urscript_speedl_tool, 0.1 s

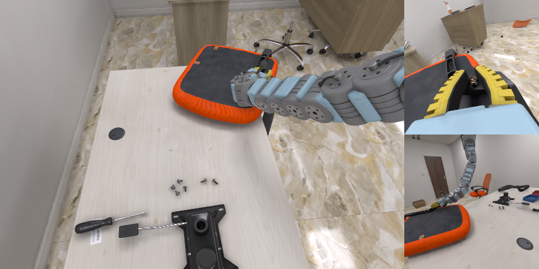R 290 739 970, 59 27 76, 79 2 -62, 16. Base. Camera 854, -1 78 63, 100 2 0

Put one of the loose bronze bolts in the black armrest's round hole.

speedl(in_tool([0.013, 0.000, -0.001, 0.00, 0.00, 0.00]), a=5)
rq_move(220)
set_base([0.000, 0.000, 0.00])
